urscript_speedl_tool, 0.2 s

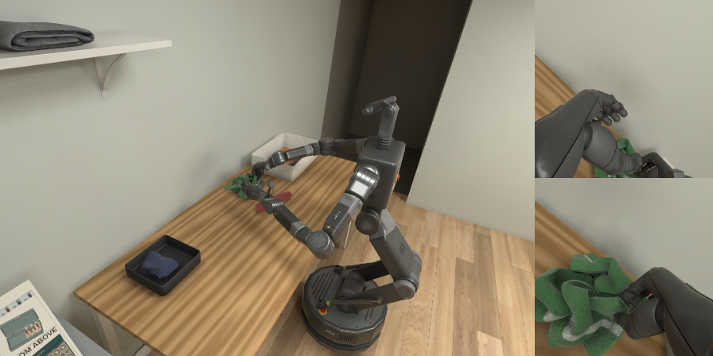R -20 971 1660, -16 98 10, -86 -19 48, 1, tips 15 39 123, 20 55 126, 3 55 125, -13 49 122, -28 51 109. L -29 827 1385, 2 0 100, 100 0 -2, 60, tips 15 -9 124, 21 -84 125, 4 -84 125, -13 -85 122, -28 -87 109. Base. Camera 1052, 2 50 86, 100 -5 0

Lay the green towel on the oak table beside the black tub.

speedl(in_tool([0.000, 0.026, -0.133, -0.06, 0.03, 0.00]), a=5) # right
rq_move(255) # right
set_thumb([0.000, 0.000, 0.000]) # right
set_index([0.000, 0.000, 0.000]) # right
set_middle([0.000, 0.000, 0.000]) # right
set_ring([0.000, 0.000, 0.000]) # right
set_little([-0.001, -0.009, 0.000]) # right
speedl(in_tool([0.000, 0.000, 0.000, 0.00, 0.00, 0.00]), a=5) # left
rq_move(97) # left
set_thumb([0.000, 0.000, 0.000]) # left
set_index([0.000, 0.000, 0.000]) # left
set_middle([0.000, 0.000, 0.000]) # left
set_ring([0.000, 0.000, 0.000]) # left
set_little([0.000, 0.000, 0.000]) # left
set_base([0.000, 0.000, 0.00])
